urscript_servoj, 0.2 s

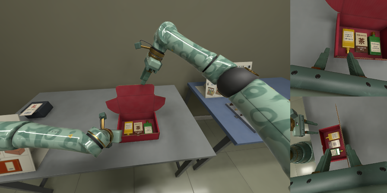R joints 96 16 -67 64 134 -112 -4, 579 -37 350, -2 43 -90, 100 0 -2, 40. L joints 83 40 -107 131 56 -96 124, 430 124 126, 59 -8 -80, -13 -99 0, 46. Torso joints 337. Base. Camera 151 -7 602, 76 -7 -65, -9 -100 0
servoj([1.6831, 0.2794, -1.1742, 1.1099, 2.3376, -1.9508, -0.0739]) # right
rq_move(163) # right
servoj([1.4419, 0.6942, -1.8706, 2.2941, 0.9714, -1.6714, 2.1726]) # left
rq_move(147) # left
set_torso([0.337])
set_base([0.000, 0.000, 0.0000])

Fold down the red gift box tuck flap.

servoj([1.6848, 0.2790, -1.1746, 1.1108, 2.3386, -1.9517, -0.0715]) # right
servoj([1.3757, 0.6179, -1.8943, 2.1700, 0.8848, -1.7271, 2.3262]) # left
set_base([0.000, 0.000, 0.0001])
